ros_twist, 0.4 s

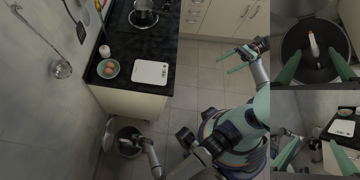R 316 -47 1006, 21 92 -33, 93 -28 -21, 80. L 374 518 398, 47 32 -82, 58 -82 1, 72. Camera 184 562 1680, 38 -22 -90, -57 -82 -4

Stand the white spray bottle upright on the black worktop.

right_twist: {linear: {x: 0.000, y: 0.000, z: 0.000}, angular: {x: 0.00, y: 0.00, z: 0.00}}
right_gripper: {position: 0.080}
left_twist: {linear: {x: 0.029, y: 0.029, z: -0.072}, angular: {x: 0.00, y: 0.00, z: 0.15}}
left_gripper: {position: 0.064}
